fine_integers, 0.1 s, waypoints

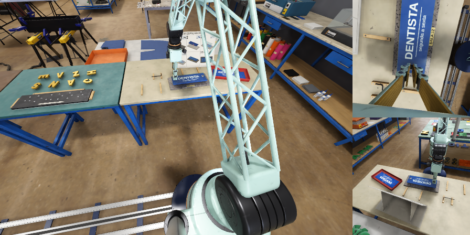R 899 82 954, 0 0 -100, -100 -1 0, 9. Base. Camera 52 199 1565, 57 -9 -81, -15 -99 0
89924,8249,95439,-22264,22135,-63,860,0,0,0

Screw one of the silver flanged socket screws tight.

89955,8198,95371,-19926,24265,-66,0,1,42,3
